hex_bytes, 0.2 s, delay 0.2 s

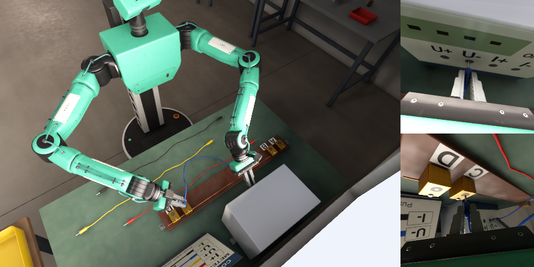R -60 1009 336, 77 63 -8, 10 0 100, 12. L 225 984 419, 36 77 -53, -82 0 -57, 12. Base. Camera 1088, 1 83 56, 100 -1 0

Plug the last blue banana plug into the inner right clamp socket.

800800800800800800FFC800800800800800800FFF800800800
